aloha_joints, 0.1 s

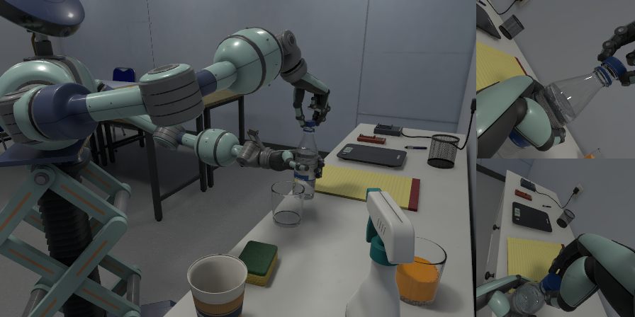R joints 102 39 -87 78 78 -69 30, 694 -208 223, 2 0 -100, 98 20 2, 24, tips 14 28 124, 23 67 125, 6 66 125, -10 42 56. L joints 57 -5 -62 52 11 -1 125, 690 -237 104, 9 -100 0, -100 -9 2, 23, tips 16 -34 122, 21 -79 125, 4 -65 122, -13 -72 120. Torso joints 324. Camera 307 -1018 451, 22 91 -35, 97 -24 -2
[0.989, -0.090, -1.085, 0.913, 0.196, -0.020, 2.181, 0.24, 0.016, -0.034, 0.122, 0.021, -0.079, 0.125, 0.004, -0.065, 0.122, -0.013, -0.072, 0.120, 1.775, 0.672, -1.514, 1.361, 1.354, -1.197, 0.529, 0.25, 0.014, 0.028, 0.124, 0.023, 0.067, 0.125, 0.006, 0.066, 0.125, -0.010, 0.042, 0.056, 0.324]

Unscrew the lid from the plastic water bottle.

[0.990, -0.092, -1.089, 0.905, 0.197, -0.017, 2.183, 0.08, 0.016, -0.046, 0.119, 0.021, -0.074, 0.125, 0.004, -0.062, 0.121, -0.013, -0.071, 0.120, 1.711, 0.672, -1.412, 1.244, 1.569, -1.167, 0.021, 0.09, 0.017, 0.043, 0.120, 0.022, 0.058, 0.123, 0.006, 0.059, 0.122, -0.010, 0.043, 0.055, 0.324]
